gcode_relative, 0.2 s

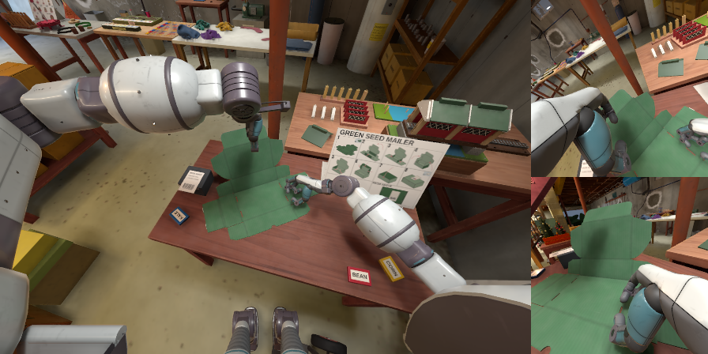R 530 -112 24, -26 58 -77, 91 42 1, 13, tips 25 35 132, 26 82 135, 9 54 86. L 583 38 314, -10 -1 -99, -99 -8 10, 23, tips 24 -28 134, 25 -89 135, 8 -55 93. Base. Head 0 54. Camera 122 0 744, 59 0 -81, 0 -100 0

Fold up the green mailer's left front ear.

T1 G91 G1 X3.9 Y5.4 Z3.9 A-3.2 B-3.9 C6.3 S16.2
T1 M100 (thumb) -0.2 -0.9 0.3
T1 M100 (middle) 0.0 -0.5 2.6
T2 G91 G1 X-35.0 Y16.9 Z-14.2 A0.1 B-1.1 C-7.7 S23.9
